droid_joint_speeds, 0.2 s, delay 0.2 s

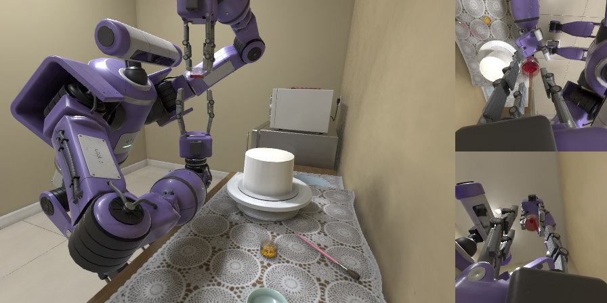R joints 86 50 -82 129 54 95 20, 369 -31 364, 0 0 100, 87 50 0, 62. L joints 152 53 -52 107 -46 115 -151, 363 -2 452, 0 0 -100, -97 -25 0, 40. Torso joints 286. Camera 684 -588 391, -35 90 -27, 93 37 3

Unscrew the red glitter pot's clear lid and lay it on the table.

[0.00, 0.00, 0.00, 0.00, 0.00, 0.00, 0.00, 0.51, -0.01, 0.00, 0.00, 0.02, 0.00, -0.01, 0.01, 0.76, 0.000]
